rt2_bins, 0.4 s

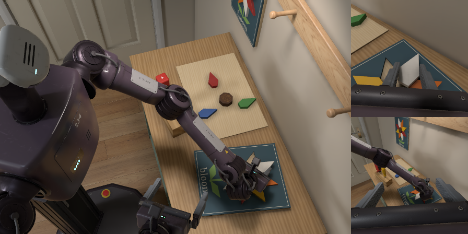R 424 -54 487, 14 91 -39, 99 -10 14, 110. L 642 258 59, 35 74 -57, 90 -43 0, 41. Base. Camera 525 -348 1340, -17 49 -86, 96 26 -4

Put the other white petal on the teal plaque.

0 128 128 128 128 128 128 0 128 128 127 128 128 128 184 128 128 128
